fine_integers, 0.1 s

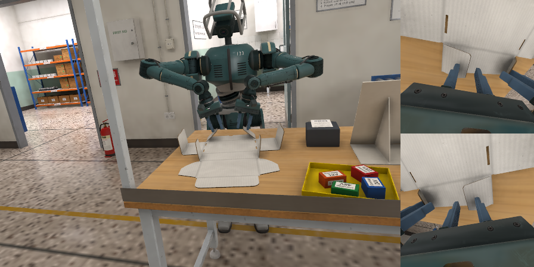R 405 -74 55, 0 27 -96, -1 -96 -27, 36. L 409 50 55, -1 -25 -97, -1 -97 25, 36. Base. Camera 1680 50 414, -95 -15 -28, -13 99 -11
40468,-7418,5485,-28720,76,83,3555,40884,5041,5484,28879,-168,-162,3579,0,0,0

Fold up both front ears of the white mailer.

40380,-6818,3299,-28725,74,25,2850,40792,4390,3292,28884,-148,-82,2779,-20,3,1
